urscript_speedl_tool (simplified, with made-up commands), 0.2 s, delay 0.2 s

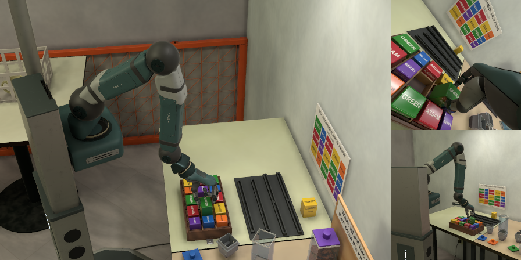R 19 1240 1221, 4 97 -22, 100 -4 0, 23, tips 14 19 124, 15 70 125, 7 45 66. Base. Camera 1356, -1 60 80, 100 2 0

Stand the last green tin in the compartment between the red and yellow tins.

speedl(in_tool([0.030, 0.002, 0.054, -0.01, 0.00, -0.04]), a=5)
rq_move(235)
set_thumb([0.000, 0.000, 0.000])
set_index([0.000, 0.000, 0.000])
set_middle([0.000, 0.000, 0.000])
set_base([0.000, 0.000, 0.00])
